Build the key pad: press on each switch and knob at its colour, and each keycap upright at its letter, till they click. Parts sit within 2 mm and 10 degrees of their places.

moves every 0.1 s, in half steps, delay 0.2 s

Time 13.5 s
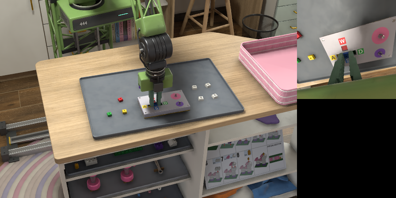C539 R504749547500600500597500525020e474596615

R495488503
R487472504500498500500
R463466516500494500500
R430478529500488500500
R407490538500482500507
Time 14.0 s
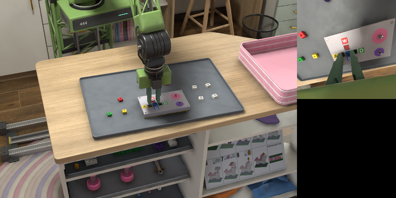C539 R500744549500600500596500527020e471592618

R402496541500478500500
R410506539500478500500
R421514534501478502500
R444522522501482502500
R472524511500490500500
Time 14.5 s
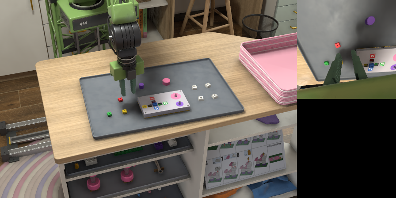C539 R476744559500600499589500545027e457585621

R489522505500496500500
R498516501501498502500
R500508500
hold
hold
